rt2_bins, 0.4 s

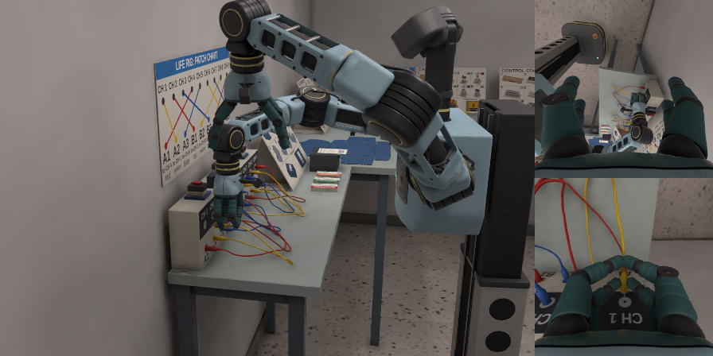R 534 -7 118, -1 0 -100, 10 100 0, 0, tips 19 -6 128, 19 5 128, -19 11 130, -19 -11 130. L 439 275 403, 2 -20 -98, 100 8 0, 112, tips 19 66 131, 19 -66 131, -19 -66 131, -19 66 131. Base. Camera 289 1290 638, 11 -95 -29, -99 -11 -1

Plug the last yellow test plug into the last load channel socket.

0 132 128 128 128 128 128 255 128 128 128 128 128 128 128 128 128 128 128 128 128 128 128 128 128 128 0 128 128 128 128 128 128 128 128 128 128 128 128 128 128 128
